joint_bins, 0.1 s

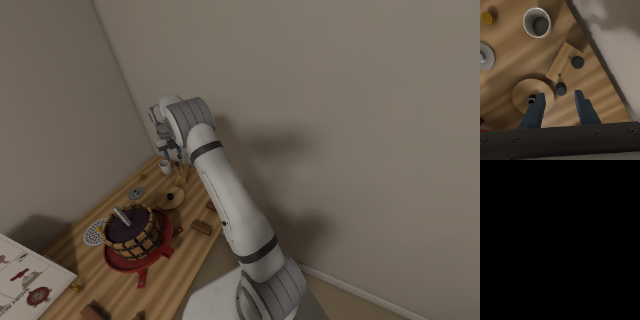R joints -8 48 70 0 63 -1, 720 94 181, 0 0 -100, 16 -99 0, 44. Torso joints 508. Base. Camera -2 112 765, 65 -34 -68, -46 -89 0

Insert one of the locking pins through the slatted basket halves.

128 129 128 128 127 128 95 128 128 128 128
